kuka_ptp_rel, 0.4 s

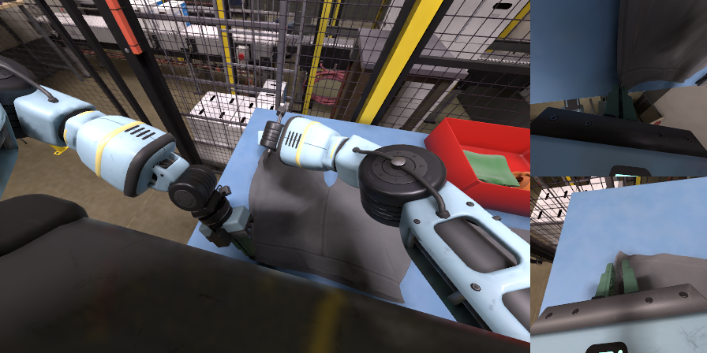R joints 108 -16 -117 41 -124 43 -108, 700 112 18, 70 13 -71, 20 -98 3, 15. L joints -54 136 50 135 93 -30 85, 277 84 39, -24 -54 -81, 19 -84 51, 3. Torso joints 405. Base. Head 14 54. Camera 184 18 500, 56 14 -81, 25 -97 0

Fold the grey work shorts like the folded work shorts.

R: PTP_REL {A1 0.23, A2 0.67, A3 0.19, A4 0.57, A5 0.47, A6 -0.17, A7 -0.47}
R: GRIP(7.7)
L: GRIP(4.6)
